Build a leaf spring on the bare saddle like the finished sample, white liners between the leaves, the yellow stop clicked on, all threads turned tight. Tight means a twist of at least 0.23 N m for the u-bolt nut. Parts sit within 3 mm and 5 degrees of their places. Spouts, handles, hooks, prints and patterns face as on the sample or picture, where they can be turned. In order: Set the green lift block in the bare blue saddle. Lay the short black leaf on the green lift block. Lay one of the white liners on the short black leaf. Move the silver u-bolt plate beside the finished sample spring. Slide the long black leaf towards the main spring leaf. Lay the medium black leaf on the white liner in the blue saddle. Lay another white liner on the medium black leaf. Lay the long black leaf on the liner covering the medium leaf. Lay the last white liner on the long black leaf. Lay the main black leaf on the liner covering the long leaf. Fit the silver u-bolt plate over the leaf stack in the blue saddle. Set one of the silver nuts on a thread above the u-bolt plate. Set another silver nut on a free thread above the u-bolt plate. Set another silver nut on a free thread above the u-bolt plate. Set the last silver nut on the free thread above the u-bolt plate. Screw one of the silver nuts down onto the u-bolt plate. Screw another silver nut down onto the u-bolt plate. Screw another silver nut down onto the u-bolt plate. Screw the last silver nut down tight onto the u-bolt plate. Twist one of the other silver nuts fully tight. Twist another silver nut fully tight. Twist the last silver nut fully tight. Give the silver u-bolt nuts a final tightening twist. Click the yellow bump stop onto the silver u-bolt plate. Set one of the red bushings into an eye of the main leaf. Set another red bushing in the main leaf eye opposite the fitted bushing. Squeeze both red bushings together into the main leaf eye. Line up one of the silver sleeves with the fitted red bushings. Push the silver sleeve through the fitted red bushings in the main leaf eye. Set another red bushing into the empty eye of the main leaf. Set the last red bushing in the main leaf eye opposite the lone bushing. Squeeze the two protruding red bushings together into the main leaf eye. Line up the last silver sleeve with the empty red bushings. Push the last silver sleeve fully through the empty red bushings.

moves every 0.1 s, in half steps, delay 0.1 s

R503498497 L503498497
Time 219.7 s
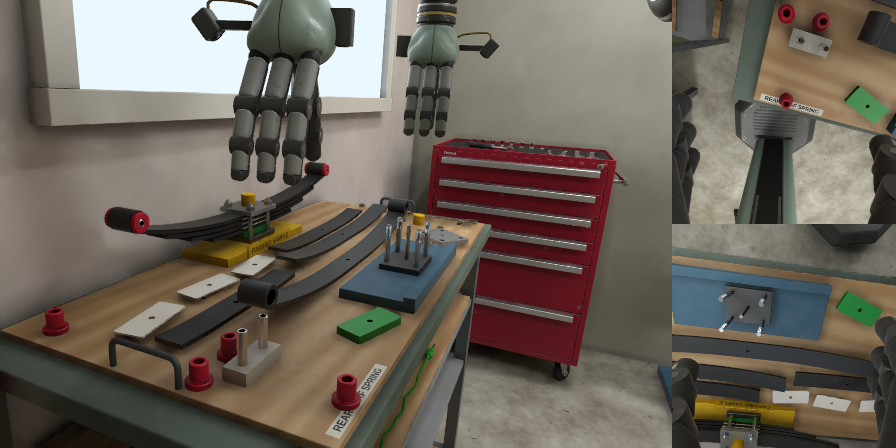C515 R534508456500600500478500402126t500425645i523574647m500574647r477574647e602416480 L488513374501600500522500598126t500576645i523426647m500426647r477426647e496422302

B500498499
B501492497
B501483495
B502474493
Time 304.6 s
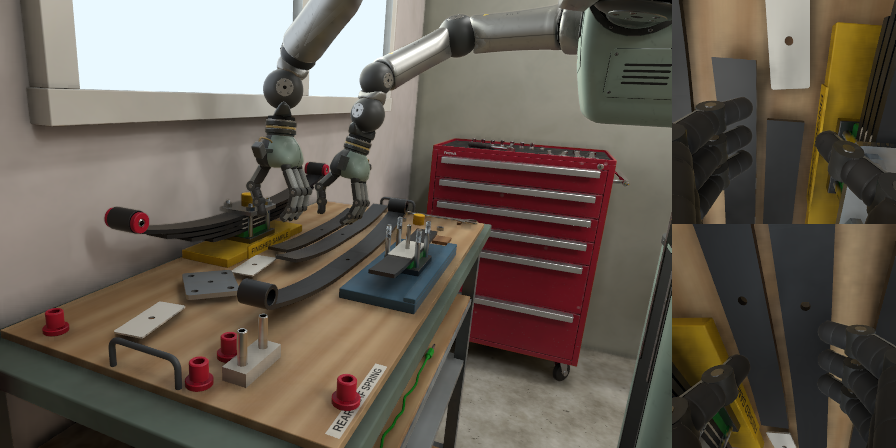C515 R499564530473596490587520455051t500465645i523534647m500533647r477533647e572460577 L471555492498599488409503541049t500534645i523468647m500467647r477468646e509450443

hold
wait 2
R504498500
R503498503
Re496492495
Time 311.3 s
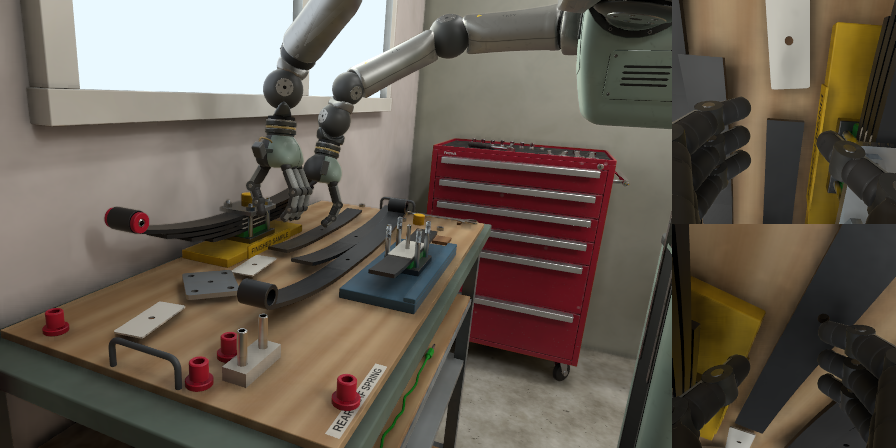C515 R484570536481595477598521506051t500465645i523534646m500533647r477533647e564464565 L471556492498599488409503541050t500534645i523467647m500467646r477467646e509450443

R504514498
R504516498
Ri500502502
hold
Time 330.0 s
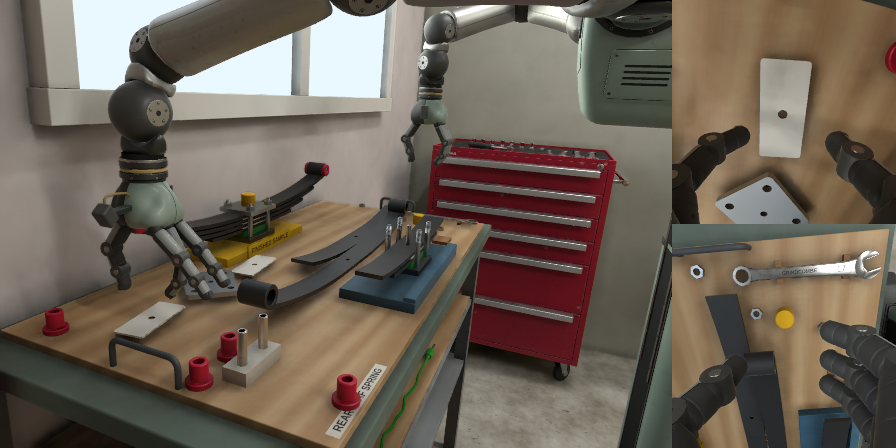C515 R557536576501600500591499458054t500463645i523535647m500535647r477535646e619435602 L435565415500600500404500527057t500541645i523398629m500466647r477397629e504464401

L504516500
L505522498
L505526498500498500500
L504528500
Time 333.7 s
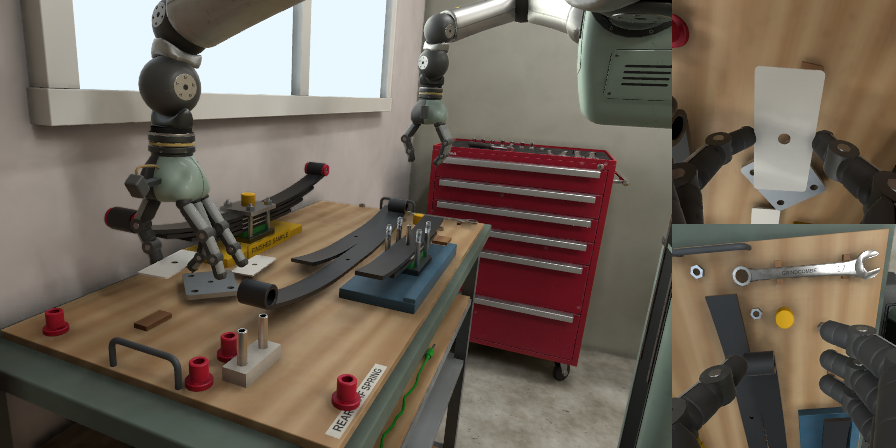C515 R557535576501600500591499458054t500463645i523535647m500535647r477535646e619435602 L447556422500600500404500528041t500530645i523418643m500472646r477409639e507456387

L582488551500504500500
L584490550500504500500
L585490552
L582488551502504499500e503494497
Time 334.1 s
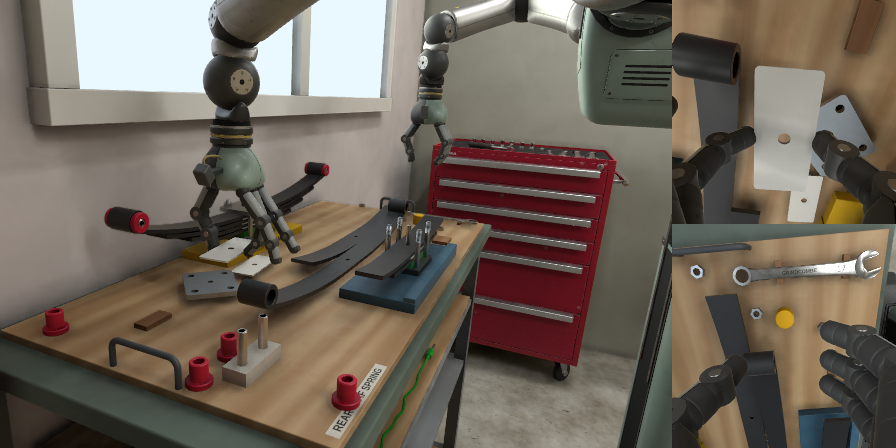C515 R557535576501600500591499458054t500463645i523535647m500535647r477535646e619435602 L465554434500600500405500530041t500530645i523418643m500472646r477409639e509455381

L583488553e499488507
L582488551499504498500e495494513
L580488552500504500500e493486523
L582490551502504499500e493478527
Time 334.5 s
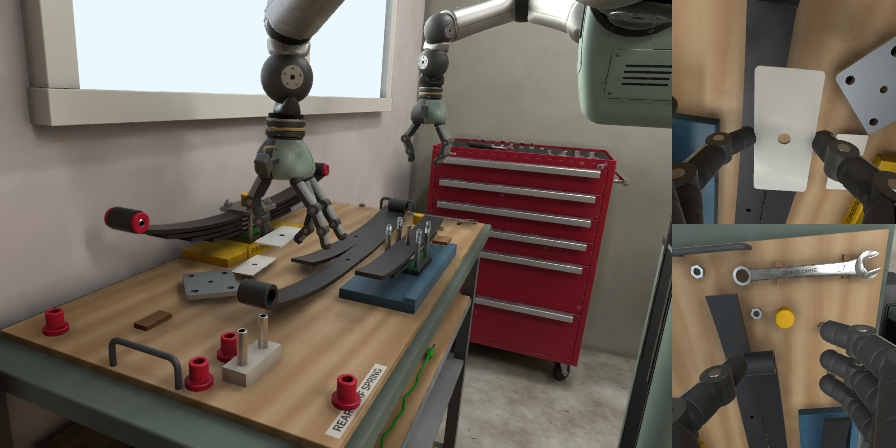C515 R557536576501600500591499458054t500463645i523535647m500535647r477535646e619435602 L483551445499600499406500533041t500530645i523418643m500472646r477409639e509452382

L582488551502504499500
L585488552501504497500
L582490551499504498500
L583488553500504500500
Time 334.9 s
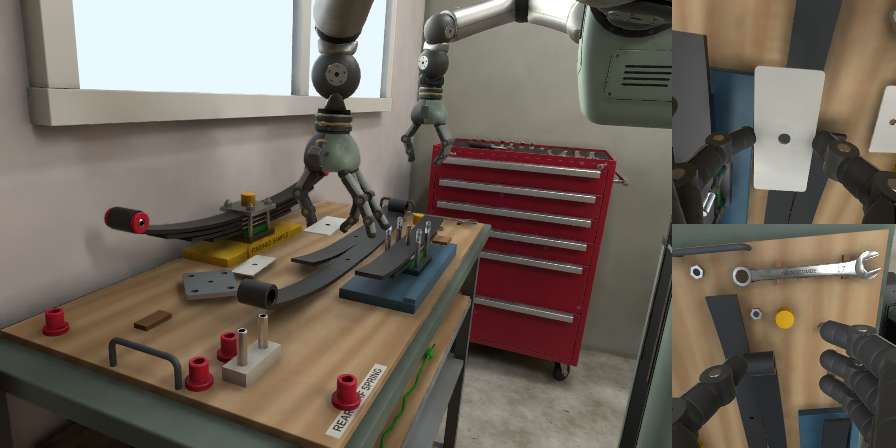C515 R557536576501600500591499458054t500463645i523535647m500535647r477535646e619435602 L501549456500600500407500536041t500530645i523418643m500472646r477409639e507450389

L582488551500504500500e488478556
L582488551502504499500e491472568
L582488551e492482569
L582488551500504500500e492492569
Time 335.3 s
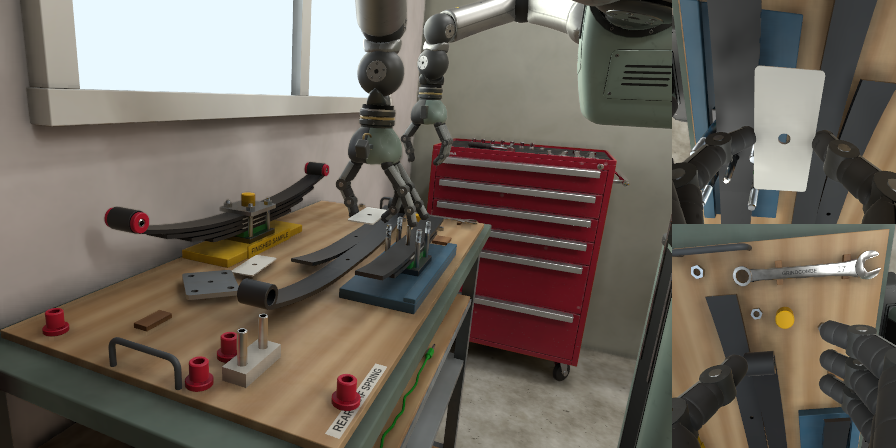C515 R557536576501600500591499458054t500463645i523535647m500535647r477535646e619435602 L519547468500600500408500538041t500530645i523418643m500472646r477409639e505445402

L582490551e495498581
L566504540e496506568
L545520528502502499500
L527522512
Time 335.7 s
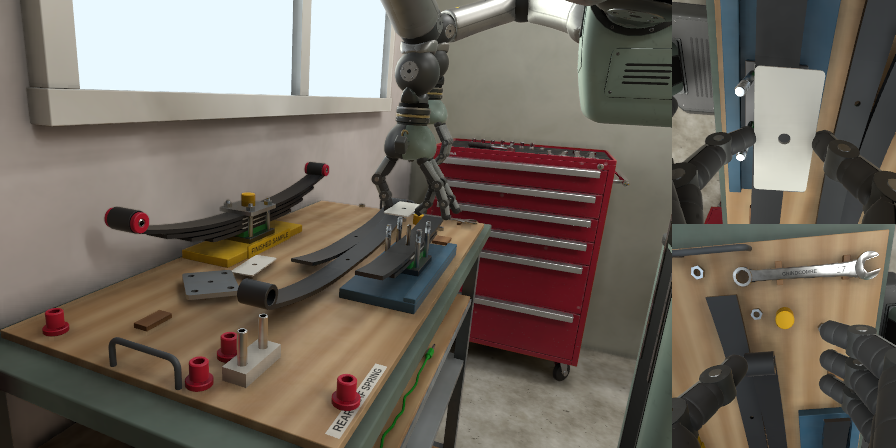C515 R557536576500600500591499458054t500463645i523535647m500535647r477535646e619435602 L534548477499600500408500540041t500530645i523418643m500472646r477409639e504446417

L509510500
hold
hold
hold
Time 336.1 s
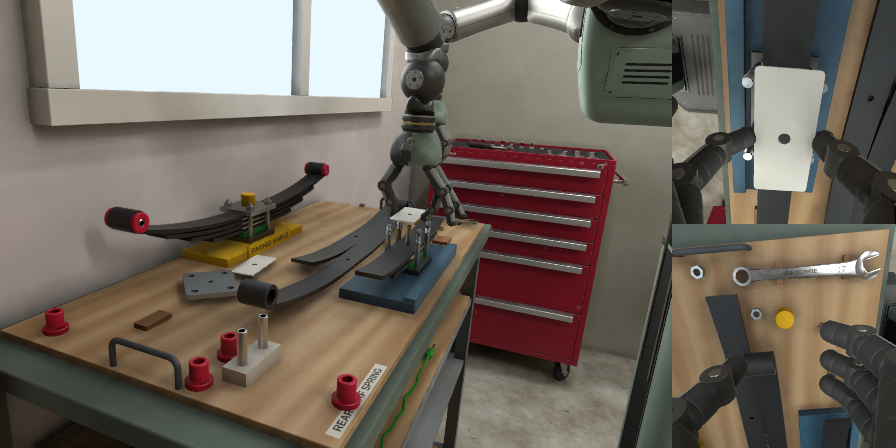C515 R557536576500600500591499458054t500463645i523535647m500535647r477535646e619435602 L535549477500600500409500540041t500530645i523418643m500472646r477409639e504448418

hold
hold
L498500496
hold
hold
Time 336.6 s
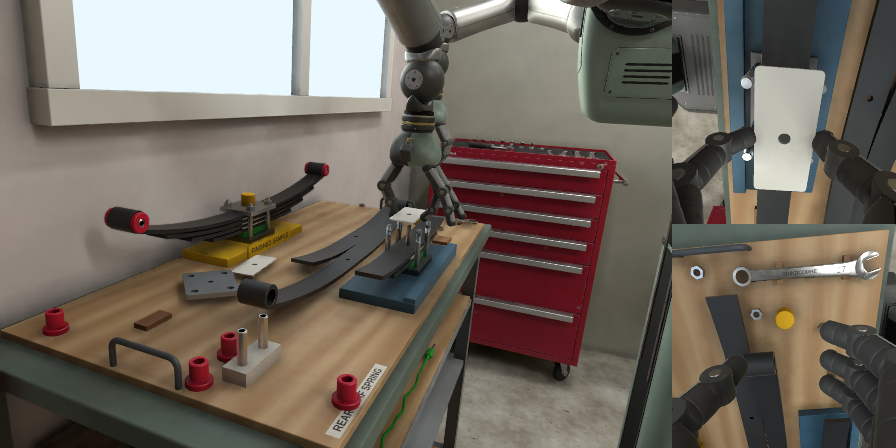C515 R557536576500600500591499458054t500463645i523535647m500535647r477535646e619435602 L534549477500600500409500540041t500530645i523418643m500472646r477409639e504448418

hold
L503504497499502498500
L505508496497502499500
L502512495
L502512495497500499500
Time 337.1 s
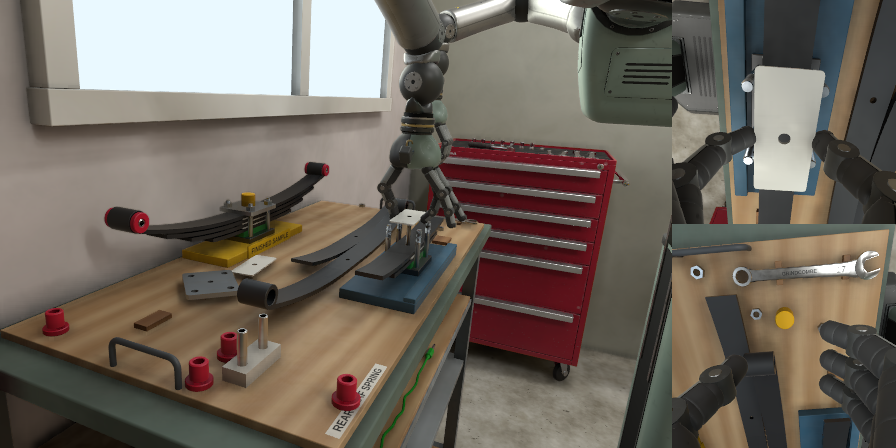C515 R557536576500600500591499458054t500463645i523535647m500535647r477535646e619435602 L535551477500600499409501541041t500530645i523418643m500472646r477409639e504449419

L503512497
L501514497
L501520497
L501526497
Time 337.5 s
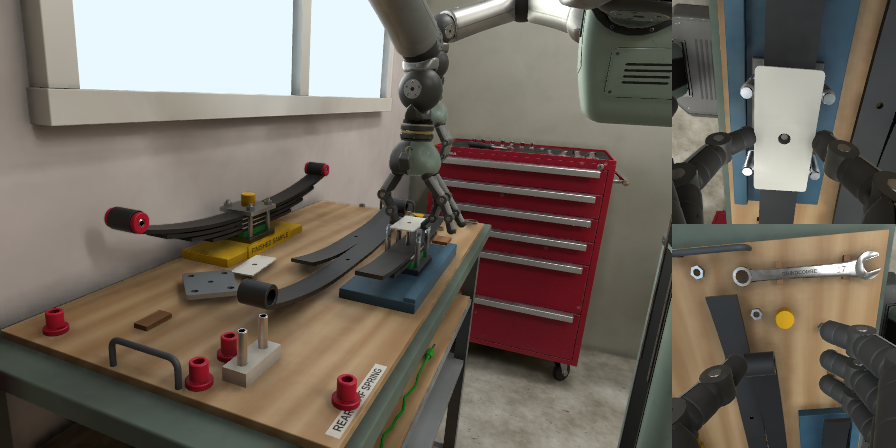C515 R557536576500600500591499458054t500463645i523535647m500535647r477535646e619435602 L535554477501600498409502541041t500530645i523418643m500472646r477409639e503451420

L501536497
L501540497
L501530497
L503516497
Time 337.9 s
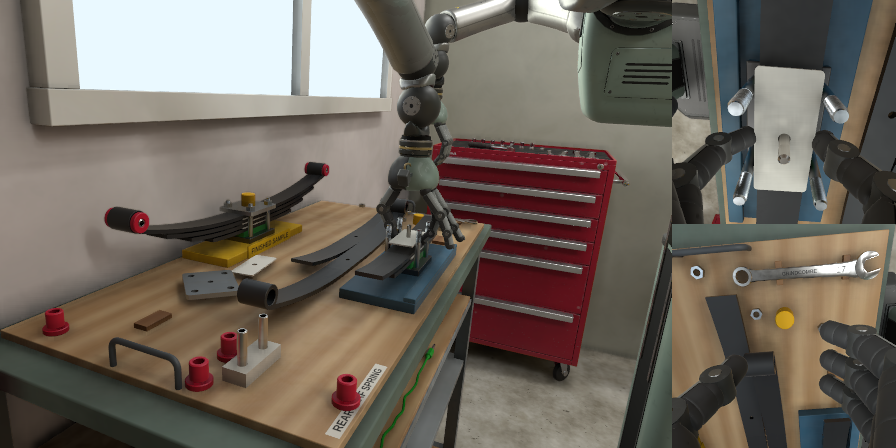C515 R557536576500600500591499458054t500463645i523535647m500535647r477535646e619435602 L535562477501600498409502541041t500530645i523418643m500472646r477409639e503457421

L503506497
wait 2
Lt500498499m500504499
Lt500499500m500501500
Lt500501500m500499500
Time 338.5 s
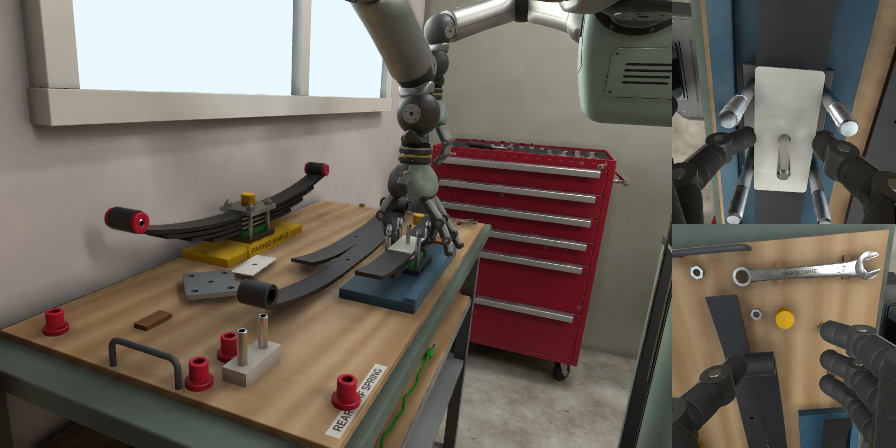C515 R557536576500600500591499458054t500463645i523535647m500535647r477535646e619435602 L535563477501600498409502541041t500531645i523418643m500472646r477409639e503458421

hold
Lt500501500m500499500
Lt500501500m500498500
Lt500505500i500499499m500495500r500499499
Lt500506500i500490495m500495500r500494496
Li500485491r500493494
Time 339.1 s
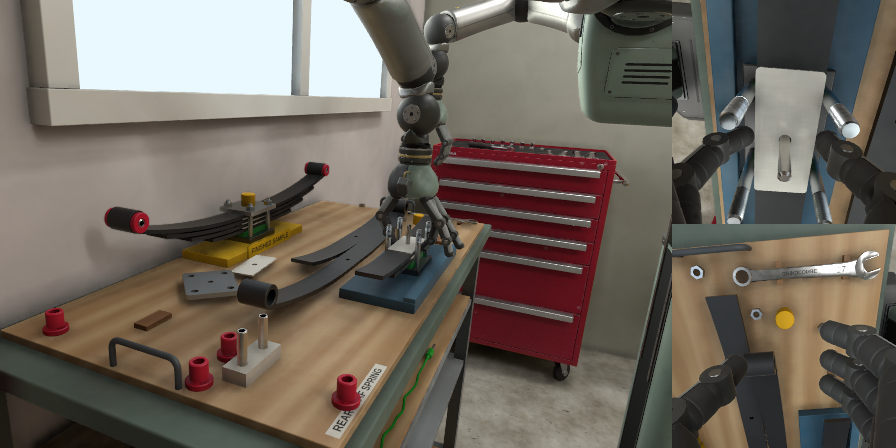C515 R557536576500600500591499458054t500463645i523535647m500535647r477535646e619435602 L535564476501600498409502541048t500534645i523418642m500468646r477409638e503458421

Lt500502500r500491493
L500482500i500489492r500493494
L500454500
L501452497i500495496e503466497
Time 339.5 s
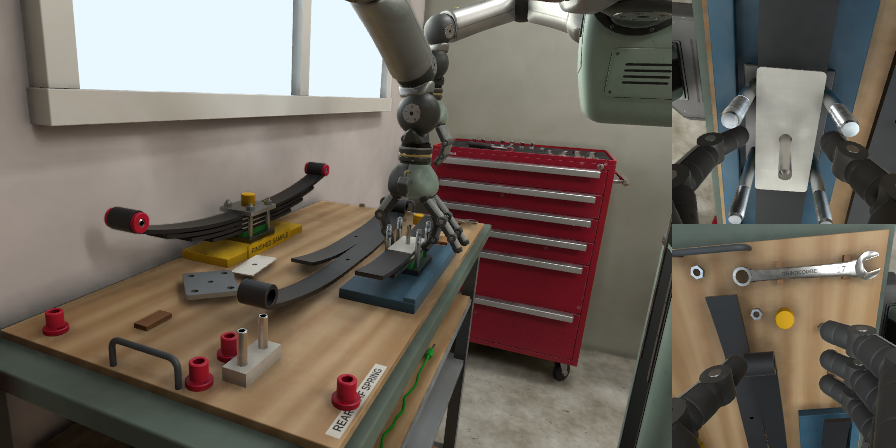C515 R557536576501600500591499458054t500463645i523535647m500535647r477535646e619435602 L535561477501600498409502541054t500537645i523401632m500466646r477399631e503455420

L503476497r500497497e502480499
hold
L499498498i500499499r500497497
hold
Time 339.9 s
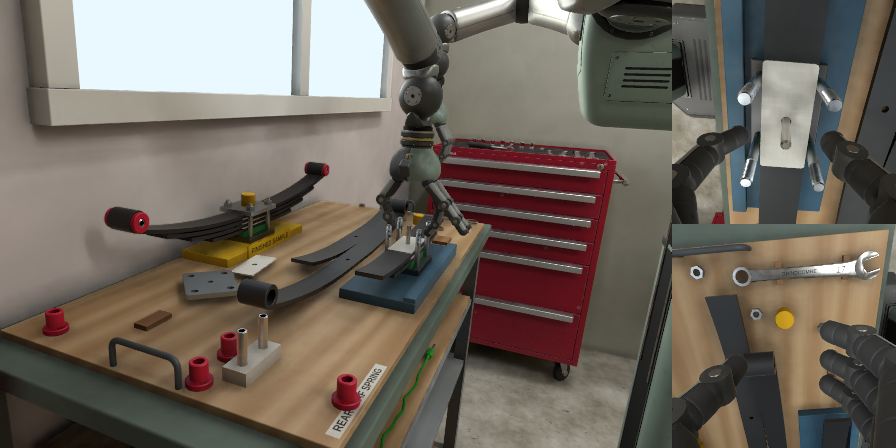C515 R557535576500600500591500458054t500463645i523535647m500535647r477535646e619435602 L535556477501600498409502541054t500537645i523398630m500466646r477401632e503452420

Lt500502501i500501501m500497501r500499499
Lt500511503i500507506m500488503r500505503
Lt500522503i500518512m500474502r500510507
Lt500531501i500523515m500471501r500516510
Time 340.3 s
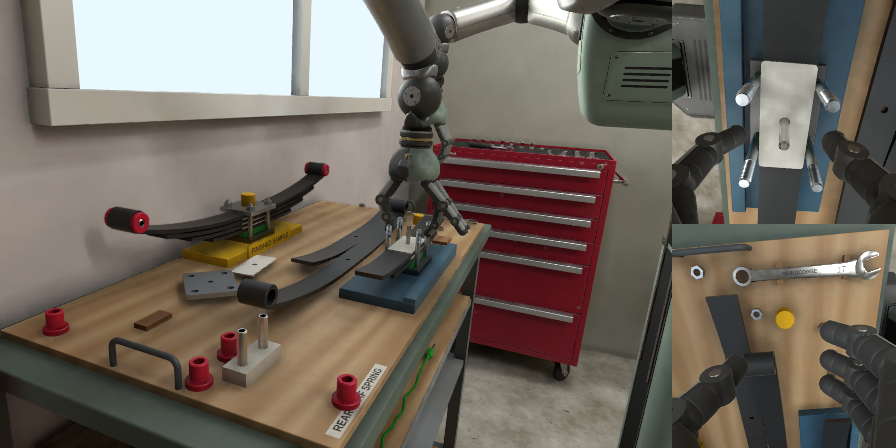C515 R557536576500600500591499458054t500463645i523535647m500535647r477535646e619435602 L535556476501600498409502541066t500542647i523401633m500458649r477406636e503452420

Lt500529498i500521512m500473498r500517509
Li500513506m500483497r500511504
Lt500511497
Lt500505498
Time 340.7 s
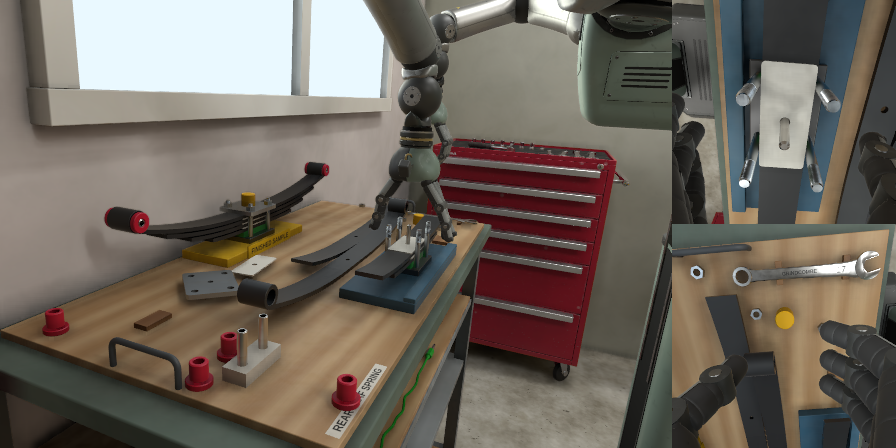C515 R557536576500600500591499458054t500463645i523535647m500535647r477535646e619435602 L535556476501600498409502541126t500572646i523425646m500428647r477427648e503452420

hold
R496504500502500499500t500501500i500499500m500499500 L502484499
R486518502504500498500t500505500i500497500m500497500r500497500 L497458499
R472536506507500497500t500501500i500498500m500499500r500499500 L479450496498500501500t500497500i500504500m500503500r500504500
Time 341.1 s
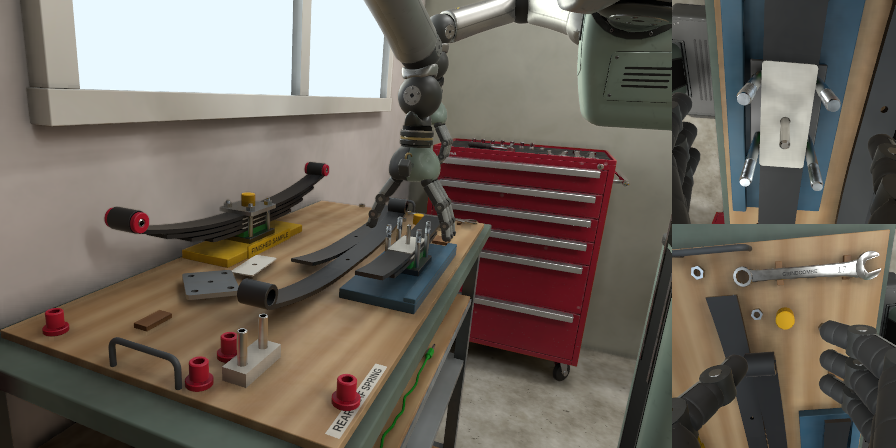C515 R556537576501600501591499458053t500463645i523535647m500535647r477535646e616436602 L535553477501600498409502541126t500575645i523426646m500426647r477426646e504449419

R461550511509500496500t500504500i500497500m500498500r500498500e425510479 L447462495495500502500t500493500i500507500m500507500r500507500e506452495
R451562513510500493500t500499500i500500499m500499500r500500501e417528476 L424478497493500503500t500490500i500510500m500510500r500510500e508450503
R444572517512500492500t500499500m500499500r500500501e411550472 L409488497493500503500t500489500i500510500m500510500r500510500e507468501
R446570518513500494500t500499500i500501500m500501500r500501500e417552467 L406494496490500502500t500491500i500511500m500510500r500510500
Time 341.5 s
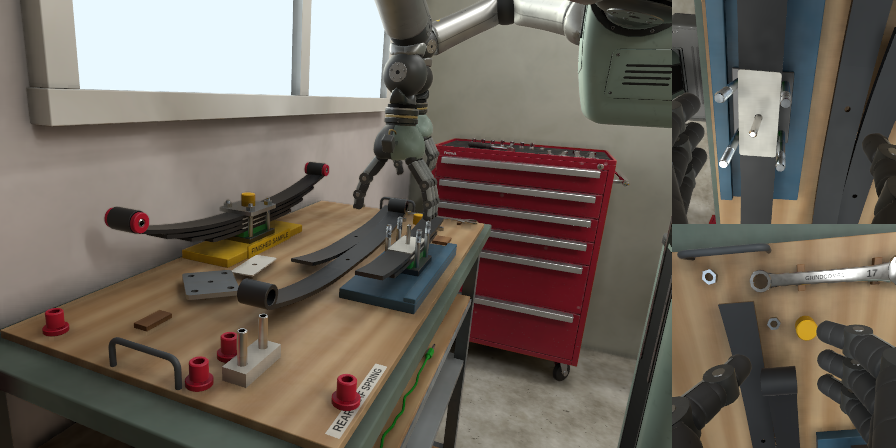C515 R546549579506600507591498458049t500466645i523532647m500533647r477533647e599442596 L522546476499600494409502541114t500567645i523435647m500435647r477435647e505440418

R453556512511500495500m500501500r500500499 L406492496490500502500t500493500i500511500m500510500r500511500
R468542508509500496500 L410492495491500504500t500494500i500511500m500511500r500511500
R483528506 L410494495492500506500t500494500i500511500m500511500r500511500
R491512504503500501500 L421506496494500505500t500493499i500511500m500511500r500511500
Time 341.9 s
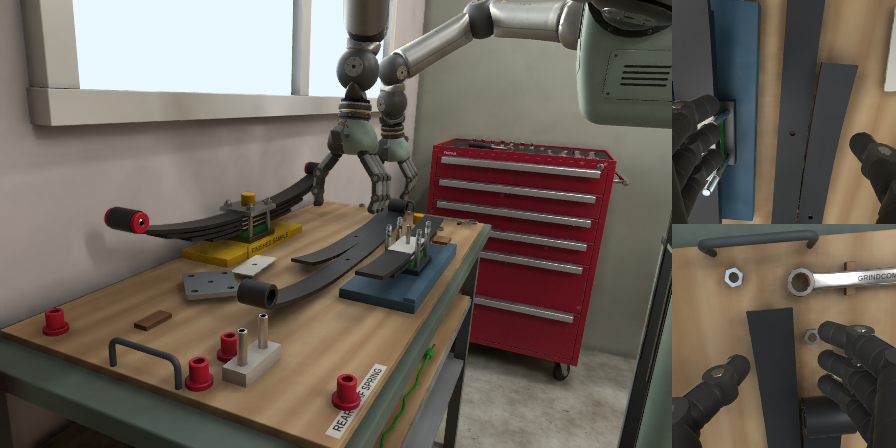C515 R537561582510598514591497458050t500465645i523533647m500533647r477533646e587449591 L501545476497599487409503541093t500559646i523448647m500448647r477448647e505439421

L437524498493500503500t500492499i500512500m500511500r500512500
L459548497t500492499i500512500m500511500r500512500
R501498497 L482566499499500503500t500491500i500510500m500511500r500511500
R501498497 L497564497t500490500i500505500m500505500r500505500
